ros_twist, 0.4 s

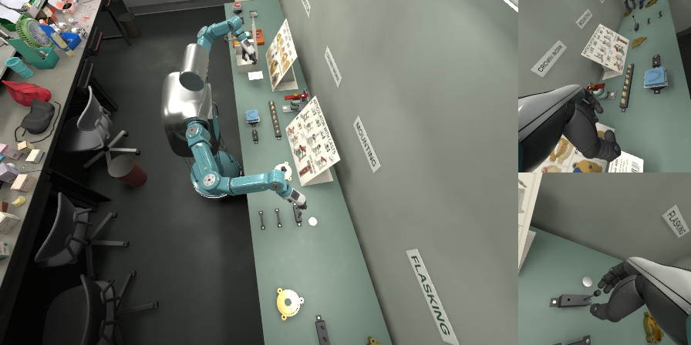R 520 -638 172, -1 1 -100, 81 -58 -1, 31, tips 15 24 124, 23 70 126, 7 70 125. L 421 298 243, 0 0 -100, -70 71 -1, 24, tips 16 -20 106, 16 -74 107, 6 -43 74. Base. Camera 337 -940 1168, 3 44 -90, 99 -14 -3

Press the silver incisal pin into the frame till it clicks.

right_twist: {linear: {x: 0.055, y: -0.076, z: -0.072}, angular: {x: -0.02, y: 0.00, z: -0.17}}
right_gripper: {position: 0.032}
right_thumb: {thumb_x: 0.000, thumb_y: 0.000, thumb_z: 0.000}
right_index: {index_x: 0.000, index_y: 0.000, index_z: 0.000}
right_middle: {middle_x: 0.000, middle_y: 0.000, middle_z: 0.000}
left_twist: {linear: {x: 0.000, y: 0.000, z: 0.000}, angular: {x: 0.00, y: 0.00, z: 0.00}}
left_gripper: {position: 0.024}
left_thumb: {thumb_x: 0.000, thumb_y: 0.000, thumb_z: 0.000}
left_index: {index_x: 0.000, index_y: 0.000, index_z: 0.000}
left_middle: {middle_x: 0.000, middle_y: 0.000, middle_z: 0.000}
cmd_vel: {linear: {x: 0.000, y: 0.000}, angular: {z: 0.000}}
